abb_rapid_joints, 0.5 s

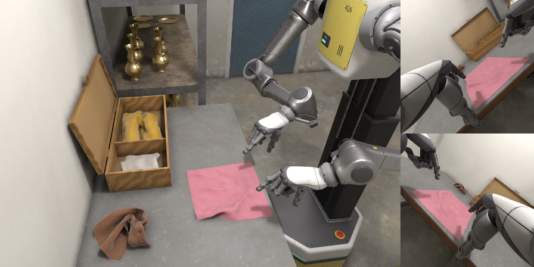R joints 39 4 -93 105 -22 -93 88, 413 192 72, 34 11 -93, 89 30 36, 72, tips 9 -9 133, 17 111 135, 7 47 80, -11 43 72. L joints -31 41 -2 133 27 -35 10, 414 396 75, 36 -8 -93, -91 21 -37, 72, tips 9 9 133, 17 -111 134, 7 -47 81, -11 -43 72. Torso joints 789. Base. Camera 710 924 742, -9 -78 -61, -99 12 0
T_ROB_R: MoveAbsJ [39.0,3.6,-93.0,104.8,-21.6,-93.0,87.6], vmax, fine, tool0;
T_ROB_R: g_MoveTo 72.0;
T_ROB_R: Set_thumb [8.8,-9.5,133.0];
T_ROB_R: Set_index [16.7,110.6,134.8];
T_ROB_R: Set_middle [6.7,46.9,80.4];
T_ROB_R: Set_ring [-10.8,43.4,71.6];
T_ROB_L: MoveAbsJ [-31.0,41.1,-1.6,133.1,27.3,-35.3,10.1], vmax, fine, tool0;
T_ROB_L: g_MoveTo 72.2;
T_ROB_L: Set_thumb [8.9,9.4,133.0];
T_ROB_L: Set_index [16.7,-110.6,134.5];
T_ROB_L: Set_middle [7.0,-47.3,80.7];
T_ROB_L: Set_ring [-10.8,-43.4,71.6];
Set_torso [788.6];
Set_base [0.0,0.0,0.0];

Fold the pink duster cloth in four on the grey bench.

T_ROB_R: MoveAbsJ [38.1,4.5,-99.7,96.9,-34.3,-88.7,97.2], vmax, fine, tool0;
T_ROB_R: g_MoveTo 50.8;
T_ROB_R: Set_thumb [10.5,3.3,134.0];
T_ROB_R: Set_index [16.5,100.2,135.9];
T_ROB_R: Set_middle [6.8,46.8,80.9];
T_ROB_R: Set_ring [-10.8,43.3,71.5];
T_ROB_L: MoveAbsJ [-33.6,28.9,-2.6,127.5,21.1,-20.7,4.1], vmax, fine, tool0;
T_ROB_L: g_MoveTo 48.3;
T_ROB_L: Set_thumb [11.5,-5.3,134.0];
T_ROB_L: Set_index [16.4,-94.0,135.3];
T_ROB_L: Set_middle [7.1,-47.3,80.6];
T_ROB_L: Set_ring [-10.8,-42.9,72.3];
Set_base [-0.1,0.0,0.0];
